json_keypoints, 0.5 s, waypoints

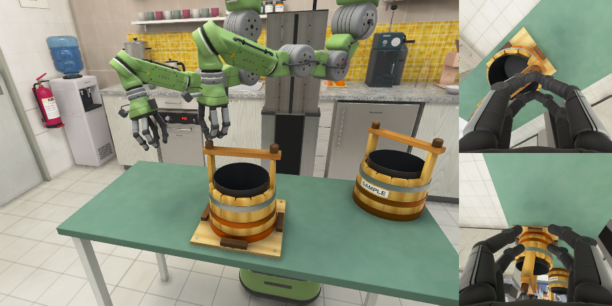R 465 -418 1044, 13 31 -94, -99 3 -13, 40, tips 19 -28 146, 18 28 147, -18 28 146, -18 -28 146. L 495 -204 1096, 2 -2 -100, -65 -76 0, 0, tips 18 4 145, 18 -5 145, -18 -6 146, -18 3 146. Base. Camera 1164 20 1370, -87 -23 -43, -24 97 -4
{"right": {"points": [449.6, -455.4, 1157.0, 495.2, -419.3, 1047.9, 435.8, -417.4, 1040.1], "thumb": [18.7, -28.0, 146.3], "index": [18.4, 27.9, 146.8], "middle": [-18.4, 27.9, 146.5], "ring": [-18.4, -27.6, 146.2]}, "left": {"points": [492.0, -201.5, 1216.2, 488.2, -211.4, 1096.2, 501.3, -196.3, 1096.2], "thumb": [18.2, 4.2, 145.1], "index": [18.4, -5.0, 145.2], "middle": [-18.4, -6.0, 145.7], "ring": [-18.4, 3.3, 145.7]}, "base": [0.0, 0.0, 0.000]}

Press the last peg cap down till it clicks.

{"right": {"points": [451.9, -456.2, 1156.1, 497.2, -420.1, 1046.8, 438.2, -418.3, 1039.2], "thumb": [18.7, -27.4, 146.3], "index": [18.4, 27.9, 146.9], "middle": [-18.4, 27.6, 146.2], "ring": [-18.4, -27.7, 146.1]}, "left": {"points": [494.6, -202.4, 1221.9, 488.5, -210.2, 1101.8, 501.8, -194.8, 1101.9], "thumb": [18.4, -21.1, 129.0], "index": [18.4, 31.8, 119.8], "middle": [-18.4, 29.9, 120.3], "ring": [-18.4, -32.5, 119.3]}, "base": [0.0, 0.1, 0.000]}
